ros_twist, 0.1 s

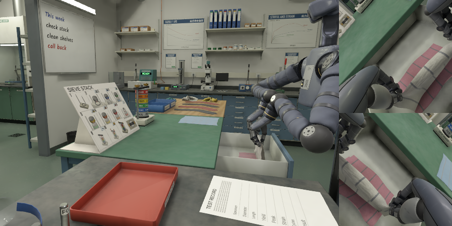R 321 -89 811, -17 -4 -98, 96 20 -18, 0, tips 13 39 125, 20 50 126, 3 50 126, -12 47 122, -27 49 110. L 320 102 811, -18 3 -98, -96 20 18, 0, tips 15 -40 125, 21 -52 126, 5 -50 127, -13 -47 122, -28 -49 110. Base. Camera 469 1260 1150, 25 -95 -18, -97 -26 1

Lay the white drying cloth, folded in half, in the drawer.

right_twist: {linear: {x: 0.026, y: 0.002, z: -0.051}, angular: {x: 0.04, y: 0.01, z: 0.04}}
right_gripper: {position: 0.000}
right_thumb: {thumb_x: 0.000, thumb_y: 0.000, thumb_z: 0.000}
right_index: {index_x: 0.000, index_y: 0.000, index_z: 0.000}
right_middle: {middle_x: 0.000, middle_y: 0.000, middle_z: 0.000}
right_ring: {ring_x: 0.000, ring_y: 0.000, ring_z: 0.000}
right_little: {little_x: 0.000, little_y: 0.000, little_z: 0.000}
left_twist: {linear: {x: 0.024, y: 0.001, z: -0.051}, angular: {x: 0.00, y: 0.00, z: 0.00}}
left_gripper: {position: 0.000}
left_thumb: {thumb_x: 0.000, thumb_y: 0.000, thumb_z: 0.000}
left_index: {index_x: 0.000, index_y: 0.000, index_z: 0.000}
left_middle: {middle_x: 0.000, middle_y: 0.000, middle_z: 0.000}
left_ring: {ring_x: 0.000, ring_y: 0.000, ring_z: 0.000}
left_little: {little_x: 0.000, little_y: 0.000, little_z: 0.000}
cmd_vel: {linear: {x: 0.000, y: 0.000}, angular: {z: 0.00}}
